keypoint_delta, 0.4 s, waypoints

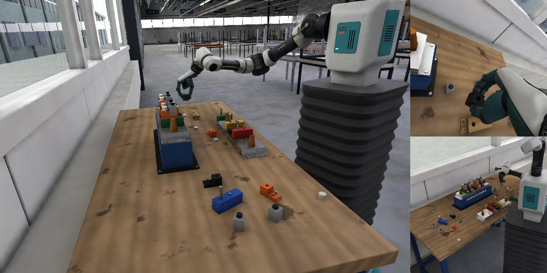R -113 295 1324, 0 100 0, -96 0 29, 22, tips 15 28 124, 24 66 125, 7 66 125, -10 42 56, -22 42 51. Base. Camera 1327, -1 37 93, 100 4 0

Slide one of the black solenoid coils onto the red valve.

R504492503485499502517499503t503523492i498488497m499489496r500500500l501499501 B500500500
